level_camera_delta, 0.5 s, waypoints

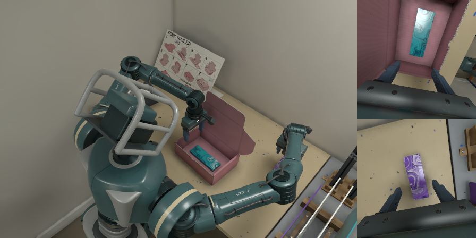R 485 1013 767, 17 97 18, 73 0 -68, 79. L 74 973 860, 1 100 1, -75 2 -67, 81. Base. Camera 1089, 0 71 70, 100 -1 0

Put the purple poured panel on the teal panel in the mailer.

R500530495499500501497 L410500590500498500501
